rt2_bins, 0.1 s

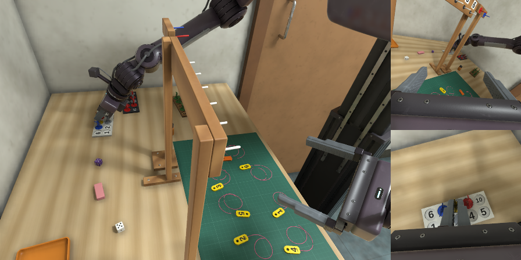R 538 -534 34, 47 -39 -79, -58 -82 6, 6. L 337 65 238, 30 -94 -16, -85 -34 40, 110. Base. Camera 650 179 540, -46 -62 -64, -83 55 6

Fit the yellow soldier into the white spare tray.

0 128 128 128 128 128 128 223 128 128 128 128 128 128 0 128 128 128
